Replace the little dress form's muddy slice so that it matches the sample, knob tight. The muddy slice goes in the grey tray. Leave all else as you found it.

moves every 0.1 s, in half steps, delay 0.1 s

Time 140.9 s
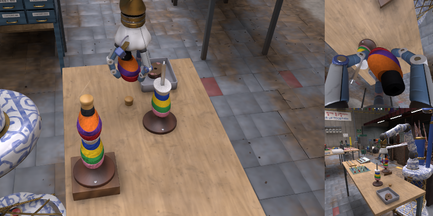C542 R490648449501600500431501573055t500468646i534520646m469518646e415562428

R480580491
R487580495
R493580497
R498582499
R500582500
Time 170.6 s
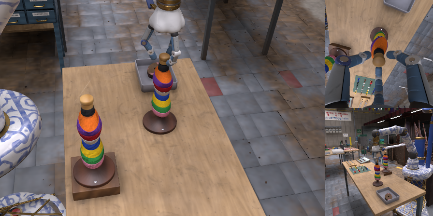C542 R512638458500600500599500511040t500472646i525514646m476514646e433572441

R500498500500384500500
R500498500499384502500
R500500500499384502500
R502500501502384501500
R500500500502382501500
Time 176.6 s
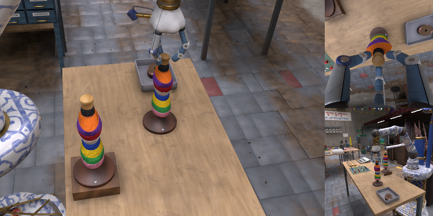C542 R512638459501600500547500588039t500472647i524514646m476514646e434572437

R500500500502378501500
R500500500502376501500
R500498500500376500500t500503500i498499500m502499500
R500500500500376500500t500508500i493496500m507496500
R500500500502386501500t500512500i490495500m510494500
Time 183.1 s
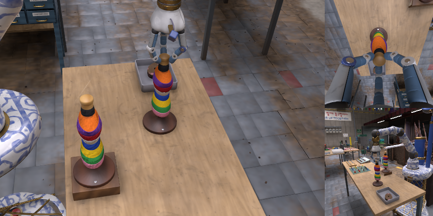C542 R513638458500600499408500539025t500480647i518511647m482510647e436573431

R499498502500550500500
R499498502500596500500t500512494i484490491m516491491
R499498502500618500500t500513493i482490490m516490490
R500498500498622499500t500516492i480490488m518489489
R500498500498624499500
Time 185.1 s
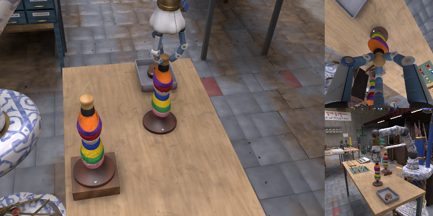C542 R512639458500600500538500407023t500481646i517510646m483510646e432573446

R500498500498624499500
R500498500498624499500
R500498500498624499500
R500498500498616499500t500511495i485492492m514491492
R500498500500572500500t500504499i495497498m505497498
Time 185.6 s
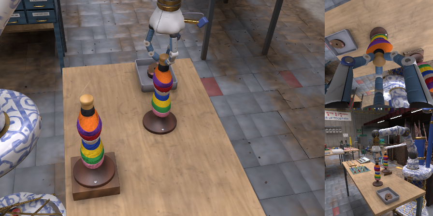C542 R512639458500600500433500426023t500481646i518510646m483510646e431574450

R500498500500516500500t500499500i501500500m499500500
R500498500500454500500t500499500i501500500m499500500
R500500500500408500500t500498500i501501500m498501500
R500500500502386501500t500498500i501501500
R498500499502382501500t500495500i503502500m496503500
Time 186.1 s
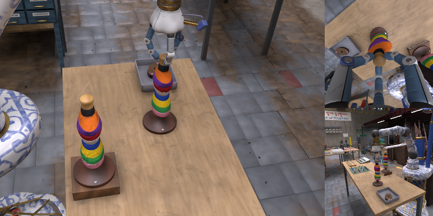C542 R513639459500600500434500425028t500479646i520511646m480511646e431574450

R500500500500384500500t500495500i504502500
R500498500500384500500t500496500
R500498500500382500500i502501500m498501500
R501500498502382501500t500499500
R500500500502384501500
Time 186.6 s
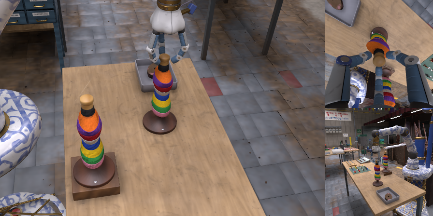C542 R512639458500600500534499406038t500473646i523513646m477514646e432573446

R500500500502384501500
R500500500500384500500
R500500500500382500500
R500500500499382502500
R498498499501384503500t500499500
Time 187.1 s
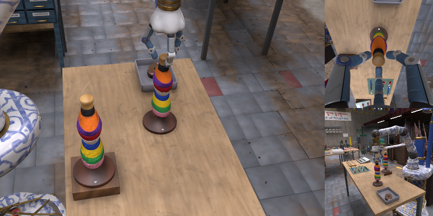C542 R513639458501600500599499483039t500473646i524514646m476514646e433572441

R500500500502384501500
R500500500502382501500
R500500500500382500500
R500498500500384500500
R500498500502384501500
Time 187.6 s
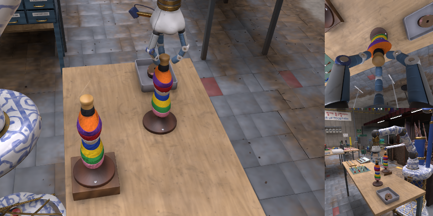C542 R512639458500600500563500578039t500472646i524514646m476514646e434572437

R500500500502384501500
R500500500500382500500
R500500500500382500500
R500500500500384500500
R500500500500384500500t500502500i498499500m502499500
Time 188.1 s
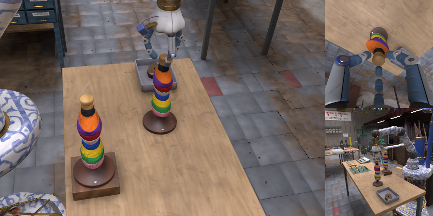C542 R512639458500600500463500593039t500472646i524514646m476514646e435572433

R500500500500382500500t500507500i493496500m507496500
R501500498502390501500t500511500i490494500m510494500
R500498500502430501500t500511500i490494500m510494500
R500498500500474500500t500499500i498499499m501499499
Rt500504497i491494494m509496494
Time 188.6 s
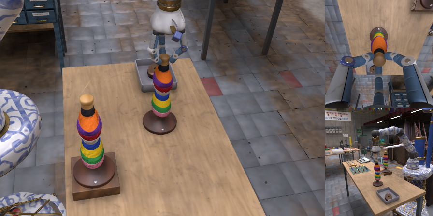C542 R513639458500600500403500526026t500480647i519511648m482510648e436573430

Rt500509494i486491490m514494491
R500500500500508500500t500512494i483490490m516492491
R500498500500542500500t500514493i480488487m519491489
R500498500500580500500t500514493i479488487m519490489
R500498500498600499500
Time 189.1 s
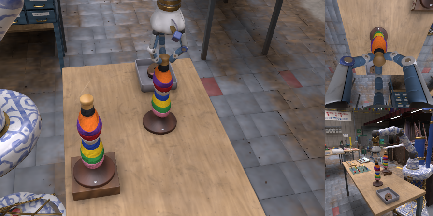C542 R512639458500600500407500536023t500480645i518510646m483509645e436573430

R500498500498604499500t500516491i476486484m522488486
R500498500498604499500t500519490i473485482m525487484
R498498499500606500500t500521488i470483479m527486481
R498498499500606500500
R498498499500604500500
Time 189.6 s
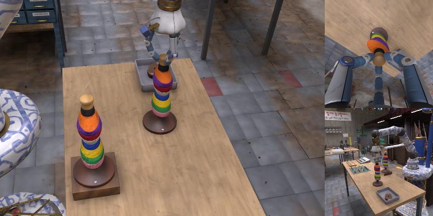C542 R513639458500600500472500596023t500481645i518510646m484509645e435572434

R499498502498604499500
R499498502498604499500
R499498502498604499500
R499498502500604500500
R499498502500606500500
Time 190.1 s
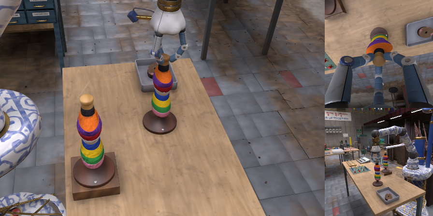C542 R513639458500600500562500579022t500481645i518510646m484509645e434572438

R499498502498606499500
R499498502498604499500
R499498502498604499500
R499498502500604500500
R499498502500604500500
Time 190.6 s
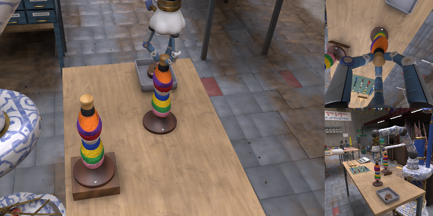C542 R512639458500600500600500496022t500481645i517510646m484509645e433572441

R501498503498604499500
R501498503498602499500
R501498503498584499500
R501498503500566500500
R501498503500556500500
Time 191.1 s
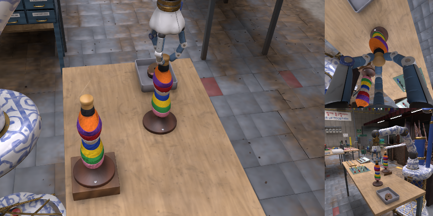C542 R512639458500600500560500420022t500481645i517510646m484509645e432573445

R501498503500552500500
R501498503498552499500
R502498501498552499500
R502498501500552500500
R502498501500552500500
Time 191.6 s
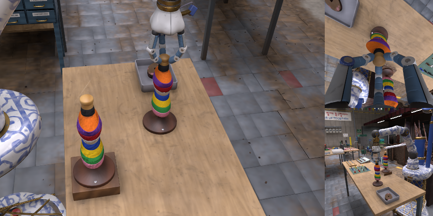C542 R512639458500600499514499401022t500481645i517510646m484509645e432573447

R502498501500552500500
R502498501498552499500
R502498501500552500500
R502498501500552500500i471483479m528487482
R502498501500554500500
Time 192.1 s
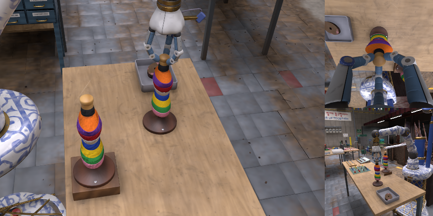C542 R512639458500600500468500405022t500481645i517510646m484509645e432573449

R502498501498554499500
R502498501498552499500
R501498498500552500500
R501498498500552500500t500519490i469486478m525482481
R501498498500554500500i467488478m523480481
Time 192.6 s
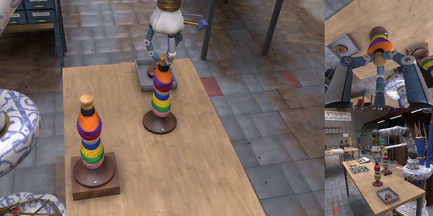C542 R512639459500600500428500431022t500482644i520506646m487514645e431574452

R501498498498554499500i466491478m522478482
R500498500498550499500i466493479m521476481
R498498499500532500500i466495479m519473481
Rt501519490i466497480m518471481
Rt501519490i467499481m518469481
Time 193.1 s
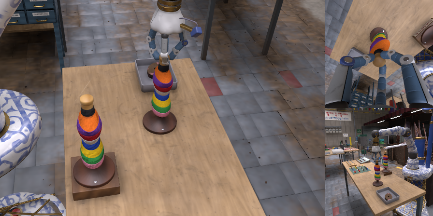C542 R513639458500600500405500468022t500482644i518502644m489517645e431575453

R498498504i467500481m517468480
R500500500500500500500
Rt501519490i467502481m516466480
hold
Rt501519489i467503482m517465479
R498500504t501519489i468504482m517464478
R500500500
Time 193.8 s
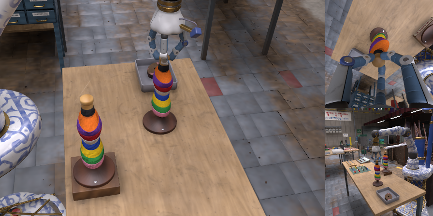C542 R513639458501600500405501468021t500482644i516503644m486516645e431575453

Rt501520489i468505483m517463478
hold
Rt501522488i478495487
Rt501524487i503489502m520468477
R498502495t501522488i503484501m520495490
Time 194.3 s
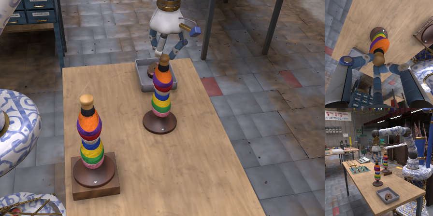C542 R513639459501600500405501467018t500483643i488511630m484492640e431575454

Rt500519490m522507493
Rt500521489i503487500m523506492
Rt500519489i501495501m520502491
R493504495499494502500t500506495i514503508m506509499
R493504495499492502500t500484501i535515514m484521507
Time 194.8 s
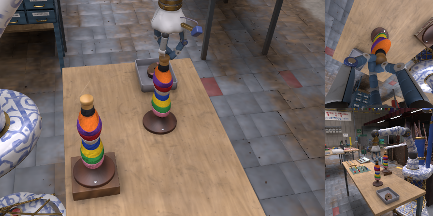C542 R514638459501600501405501468013t500486645i487504631m491488638e432575454

R493504495499492502500t500473502i547522516m470529509
R494500493499492502500t500457505i527506515m495520508
R499496491t500466504i530509513m497512501
R502488494t500491502i512501506m517496492
R502466496t500514499i502496500m521490486
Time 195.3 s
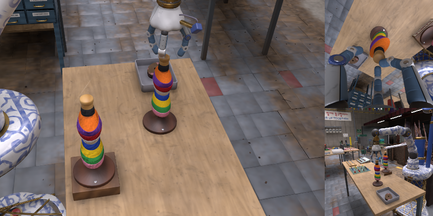C542 R512636458500600501407500463043t500446649i504507636m477512646e431575453

R501444498t500518498i491493493m517490489
R500426500i491494494m508495496
R500426500t500482498i528516509m469518512
R500438500t500486499
R500456500t500495499
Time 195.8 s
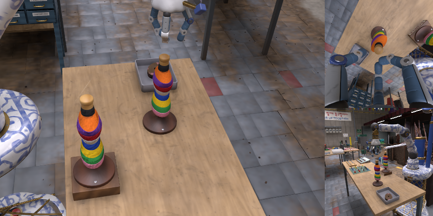C542 R513622458500600500407500463029t500456648i511506639m490505638e433575451

R500478500500500500500t500508499
Rt500507500
Rt500504500
Rt500503499i497498499m504498499
Rt500513498i484491496m516491496
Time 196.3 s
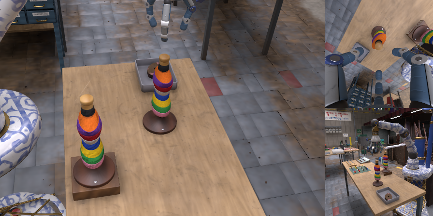C542 R512616458500600500407500463071t500454647i537521647m463521647e435576450

Rt500522495i474485491m527485491
Rt500525493i473485488m527484488
Ri483491492m517490492
Rt500507498i494497498m506496498
Ri501500502m499501502
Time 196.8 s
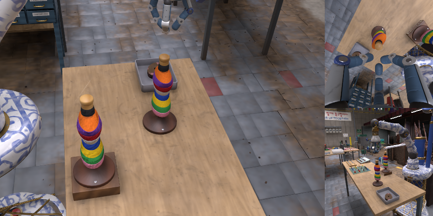C542 R512616458500600500407500463011t500480640i509505636m491505636e435576450

Rt500499501
Rm499501501
hold
Ri499500500
hold
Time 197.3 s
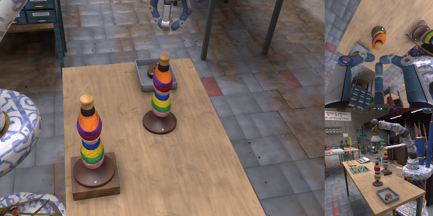C542 R512616458500600500407500463011t500481640i510505638m491506638e435576450

hold
hold
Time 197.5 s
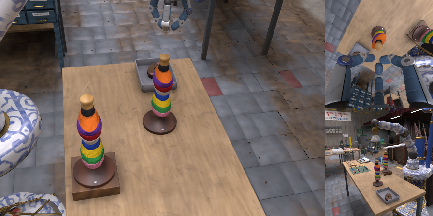C542 R512616458500600500407500463011t500481640i509505638m491506638e435576450

hold
hold
Ri501500500
done
